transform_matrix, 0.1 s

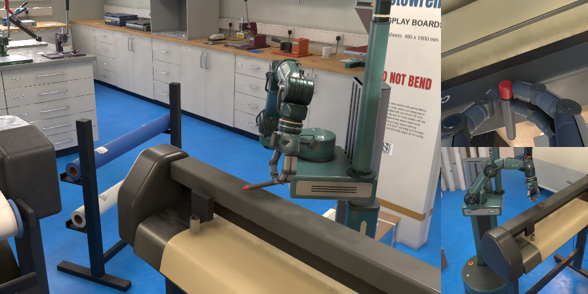R 212 415 173, 16 18 -97, -48 87 8, 7, tips 0 -19 124, 10 4 119, -10 1 119. Camera 305 1496 662, 5 -94 -35, -100 -6 1
matrix: -0.864 -0.478 0.156 0.212 -0.452 0.874 0.179 0.415 -0.222 0.085 -0.971 0.173; gripper: 0.007; thumb: 0.000 -0.019 0.124; index: 0.010 0.004 0.119; middle: -0.010 0.001 0.119

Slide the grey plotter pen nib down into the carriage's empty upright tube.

matrix: -0.835 -0.530 0.150 0.209 -0.504 0.845 0.178 0.412 -0.222 0.073 -0.972 0.168; gripper: 0.000; thumb: 0.000 -0.010 0.122; index: 0.010 0.002 0.118; middle: -0.010 -0.007 0.114
